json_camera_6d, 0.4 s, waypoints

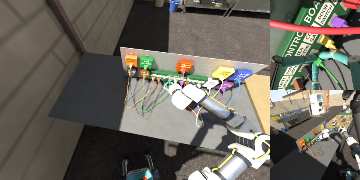R 281 -66 779, 13 -42 90, -9 90 43, 9, tips 0 -2 197, 12 8 199, -13 9 199. Base. Camera 745, 0 -46 -89
{"arm": {"position": [0.281, -0.066, 0.779], "rotation": [0.987, 0.140, -0.075, -0.095, 0.897, 0.433], "gripper": 0.009, "thumb": [0.000, -0.002, 0.197], "index": [0.012, 0.008, 0.199], "middle": [-0.013, 0.009, 0.199]}, "base": [0.000, 0.000, 0.000]}

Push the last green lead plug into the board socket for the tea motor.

{"arm": {"position": [0.284, -0.074, 0.783], "rotation": [0.987, 0.143, -0.076, -0.096, 0.894, 0.437], "gripper": 0.008, "thumb": [0.000, 0.002, 0.195], "index": [-0.015, -0.003, 0.187], "middle": [0.014, -0.002, 0.188]}, "base": [0.000, 0.000, 0.000]}
